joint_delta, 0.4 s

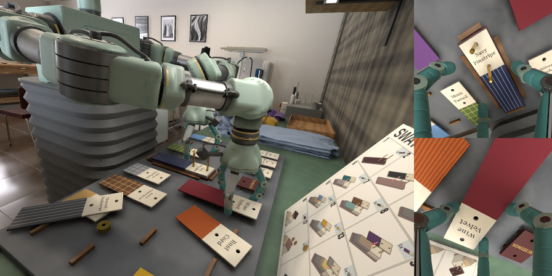R joints 81 14 -91 63 -128 100 110, 603 -82 38, 0 0 -100, 0 100 0, 74, tips 0 -47 147, 37 23 146, -37 23 146. L joints 82 18 -89 108 -134 111 -37, 431 25 86, 0 0 -100, 0 -100 0, 92, tips 0 55 147, 46 -27 146, -46 -27 147. Torso joints 347. Base. Camera 693 -482 330, -39 86 -34, 90 44 8

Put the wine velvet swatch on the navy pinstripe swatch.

R532511501551506535522485t500507499i498494500m502496499 L531571512474533506400501t500501500i501500500m499499500 B500500500
